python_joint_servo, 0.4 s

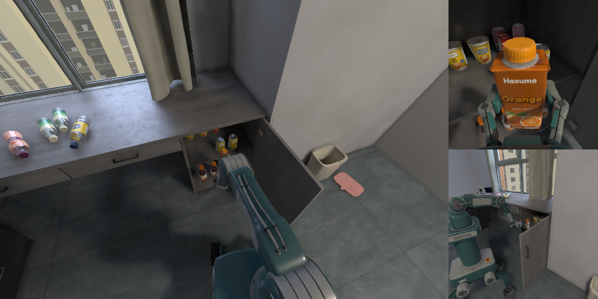R joints -19 92 70 -156 66 -7, 700 156 167, 99 -5 -13, -5 -100 0, 47. Base. Head 0 50. Camera 20 156 1040, 64 0 -77, 0 -100 0
arm.servo_j([-0.331, 1.599, 1.226, -2.721, 1.148, -0.127])
arm.gripper.move(0.047)
base.move(0.000, 0.000, 0.000)
head.move(0.001, 0.872)

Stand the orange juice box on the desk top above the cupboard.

arm.servo_j([-0.331, 1.284, 1.549, -2.720, 1.157, -0.124])
arm.gripper.move(0.037)
head.move(-0.002, 0.872)
